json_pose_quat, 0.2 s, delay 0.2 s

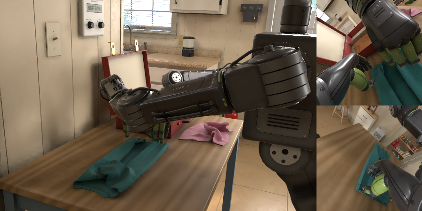R 400 -149 50, 0 3 -100, 0 100 3, 36, tips 15 22 124, 21 73 125, 4 72 125, -13 73 122, -28 75 110. L 526 -139 53, 0 -3 -100, -2 100 -3, 35, tips 14 -22 124, 21 -72 126, 4 -72 125, -12 -73 121, -27 -75 109. Base. Camera 41 814 461, 35 -89 -27, -92 -38 4
{"right": {"position": [0.400, -0.149, 0.050], "rotation": [0.001, 0.000, 1.000, 0.014], "gripper": 0.036, "thumb": [0.015, 0.022, 0.124], "index": [0.021, 0.073, 0.125], "middle": [0.004, 0.072, 0.125], "ring": [-0.013, 0.073, 0.122], "little": [-0.028, 0.075, 0.110]}, "left": {"position": [0.526, -0.139, 0.053], "rotation": [0.001, 0.008, -1.000, 0.013], "gripper": 0.035, "thumb": [0.014, -0.022, 0.124], "index": [0.021, -0.072, 0.126], "middle": [0.004, -0.072, 0.125], "ring": [-0.012, -0.073, 0.121], "little": [-0.027, -0.075, 0.109]}, "base": [0.000, 0.000, 0.000]}

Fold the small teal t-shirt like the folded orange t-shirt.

{"right": {"position": [0.400, -0.150, 0.044], "ring": [-0.013, 0.073, 0.121], "little": [-0.028, 0.074, 0.110]}, "left": {"position": [0.526, -0.142, 0.041], "rotation": [0.001, 0.002, -1.000, 0.011], "thumb": [0.015, -0.022, 0.124], "index": [0.021, -0.071, 0.126], "ring": [-0.012, -0.072, 0.121], "little": [-0.027, -0.074, 0.109]}}
